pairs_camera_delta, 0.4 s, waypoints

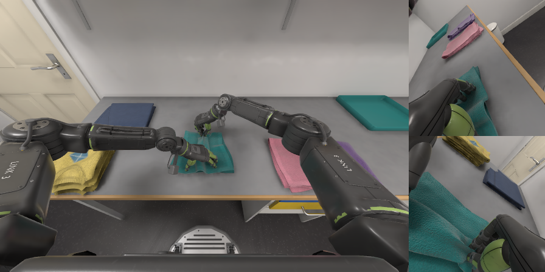R -11 -11 710, -1 66 75, -99 -12 9, 1, tips 16 33 124, 21 49 125, 3 49 126, -13 47 121, -28 49 109. L -16 136 594, 2 65 76, -99 12 -8, 96, tips 16 14 122, 22 -110 123, 4 -110 123, -12 -99 122, -28 -98 106. Base. Head 0 49. Camera 1355, 0 -66 -75

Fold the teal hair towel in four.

R: position x=+0 y=+3 z=+2 rotation rx=-0.2 ry=+0.1 rz=-0.1 grip=-1 thumb thumb_x=+5 thumb_y=+45 thumb_z=-25 index index_x=-3 index_y=-26 index_z=-14 middle middle_x=+3 middle_y=-14 middle_z=-8 ring ring_x=+0 ring_y=+0 ring_z=+0 little little_x=+0 little_y=+0 little_z=+0 | L: position x=-7 y=+1 z=+1 rotation rx=+0.0 ry=+0.4 rz=-0.3 grip=-34 thumb thumb_x=+1 thumb_y=-39 thumb_z=+3 index index_x=-1 index_y=+25 index_z=+5 middle middle_x=+0 middle_y=+15 middle_z=+3 ring ring_x=+0 ring_y=+2 ring_z=+0 little little_x=+0 little_y=+0 little_z=+0 | base forward=+0 left=+0 turn_left=+0.0 | head pan=+0.1 tilt=+0.0
